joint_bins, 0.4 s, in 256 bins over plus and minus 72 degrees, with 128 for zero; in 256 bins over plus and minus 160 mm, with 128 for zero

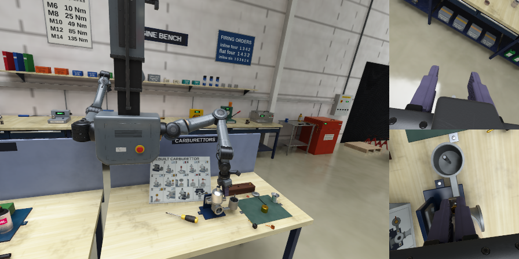R joints -28 111 -119 122 59 -10 -21, -149 -579 158, 2 -20 -98, -100 -7 0, 10. L joints 90 4 -12 53 6 -95 21, 778 269 666, 73 19 -66, 36 -92 14, 47. Torso joints 521. Base. Camera -1030 -73 841, 92 -28 -27, -26 -96 9

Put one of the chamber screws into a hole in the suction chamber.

129 126 130 126 126 126 129 20 128 128 128 128 128 128 128 127 128 128 128 128
